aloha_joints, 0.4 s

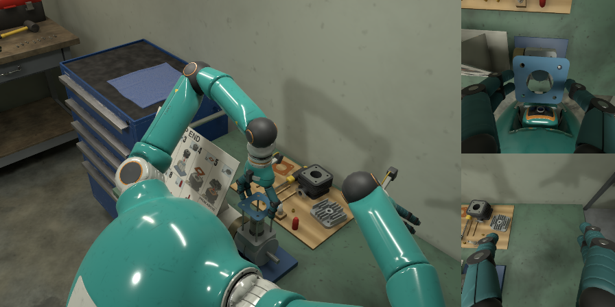R joints 32 123 29 131 -83 67 -30, 463 -253 306, 70 6 -72, 8 -100 0, 126, tips 0 -75 146, 12 74 147, -12 74 147. L joints 148 51 -78 122 -55 86 13, 307 16 230, 3 3 -100, 1 -100 -3, 81, tips 0 52 145, 12 -46 147, -12 -46 147. Torso joints 382. Base. Camera -290 -567 1017, 52 61 -60, 76 -65 0
[2.581, 0.882, -1.361, 2.127, -0.966, 1.497, 0.221, 0.64, 0.000, 0.052, 0.145, 0.012, -0.046, 0.147, -0.012, -0.046, 0.147, 0.559, 2.140, 0.513, 2.287, -1.446, 1.165, -0.516, 1.00, 0.000, -0.075, 0.146, 0.012, 0.074, 0.147, -0.012, 0.074, 0.147, 0.382, 0.000, 0.000, 0.000]

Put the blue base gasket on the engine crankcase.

[2.571, 0.886, -1.363, 2.142, -0.980, 1.481, 0.228, 0.52, 0.000, 0.048, 0.146, 0.012, -0.043, 0.147, -0.012, -0.043, 0.147, 0.559, 2.141, 0.513, 2.287, -1.445, 1.165, -0.516, 1.00, 0.000, -0.075, 0.146, 0.012, 0.074, 0.147, -0.012, 0.074, 0.147, 0.382, 0.000, 0.000, 0.000]
